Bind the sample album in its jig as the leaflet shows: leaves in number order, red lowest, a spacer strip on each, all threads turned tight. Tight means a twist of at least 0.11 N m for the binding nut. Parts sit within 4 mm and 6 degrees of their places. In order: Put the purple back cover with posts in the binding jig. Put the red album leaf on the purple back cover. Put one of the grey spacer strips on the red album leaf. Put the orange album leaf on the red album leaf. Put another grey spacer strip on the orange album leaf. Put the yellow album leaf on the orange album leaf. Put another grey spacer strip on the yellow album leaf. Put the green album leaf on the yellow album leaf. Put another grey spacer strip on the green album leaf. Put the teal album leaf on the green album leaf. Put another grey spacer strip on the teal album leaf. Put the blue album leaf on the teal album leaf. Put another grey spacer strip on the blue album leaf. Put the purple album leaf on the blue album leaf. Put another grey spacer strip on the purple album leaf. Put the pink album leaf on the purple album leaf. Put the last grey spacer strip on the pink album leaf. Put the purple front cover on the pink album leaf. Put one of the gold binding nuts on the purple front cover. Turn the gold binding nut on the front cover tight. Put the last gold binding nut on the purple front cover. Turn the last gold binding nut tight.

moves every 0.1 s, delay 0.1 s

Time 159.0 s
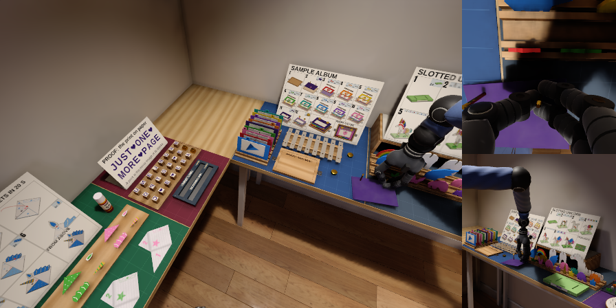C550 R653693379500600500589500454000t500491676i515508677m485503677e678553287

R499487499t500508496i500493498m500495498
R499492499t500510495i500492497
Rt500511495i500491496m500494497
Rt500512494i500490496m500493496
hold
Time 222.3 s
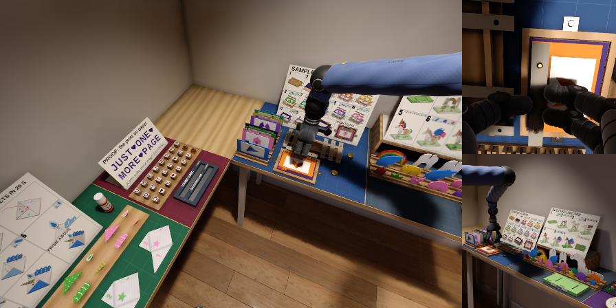C550 R575692418501600499457500410012t500480658i515515661m485515661e634556343

hold
hold
hold
R499505499
R499511499
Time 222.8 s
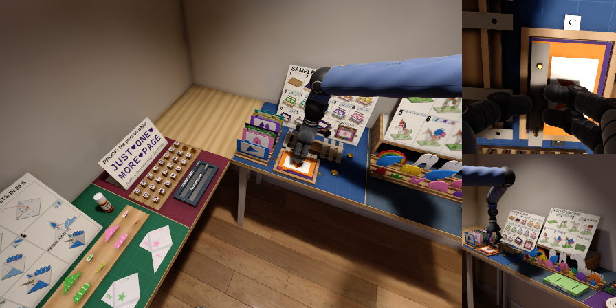C550 R575693418501600500457500410012t500480658i515515661m485515661e633557343

R499513499
R499510499t500503498m500499499
R499505499t500501500i500499500m500499500
R499501499t500499500i500501500m500501500
Rt500498500i500502500m500502500
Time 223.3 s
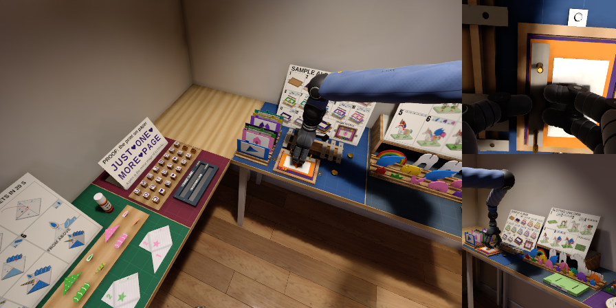C550 R575699418501600499457500410012t500480659i515515661m485515661e632560344

Rt500496500i500504500m500504500
Rt500491500i500511500m500510500
Rt500494500
Rt500497500i500506499
hold
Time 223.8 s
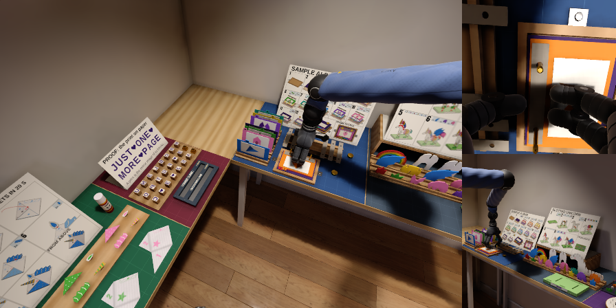C550 R575699418501600500457500410029t500473659i515525661m485524661e632560344

hold
R499497499
R499493499
R499486499
R499471499m500500499
R499459499
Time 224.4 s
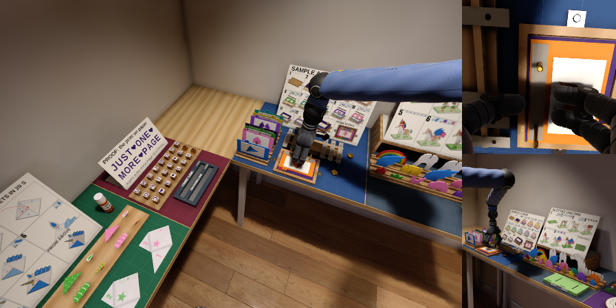C550 R575695418501600500457500410030t500473659i515525660m485526661e634557342

R499470499e503485498
R499489499e499495501
Re498502502
hold
hold
